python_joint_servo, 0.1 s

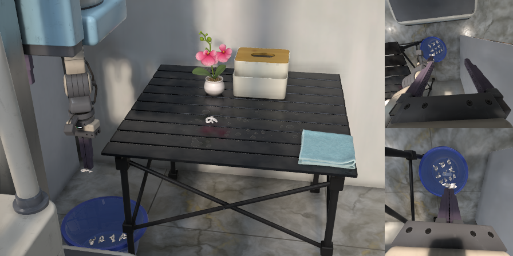R joints -25 101 84 0 -5 31, 574 -51 313, -1 0 -100, 11 99 0, 0. L joints -26 49 144 0 -13 26, 496 80 599, 0 0 -100, 0 100 0, 80. Torso joints 546. Camera -544 -572 1063, 87 17 -47, 19 -98 -1
right.servo_j([-0.429, 1.759, 1.473, 0.003, -0.082, 0.534])
right.gripper.move(0.000)
left.servo_j([-0.453, 0.859, 2.512, -0.003, -0.230, 0.456])
left.gripper.move(0.080)
torso.move(0.546)

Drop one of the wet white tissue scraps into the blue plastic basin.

right.servo_j([-0.431, 1.963, 1.188, 0.037, -0.008, 0.415])
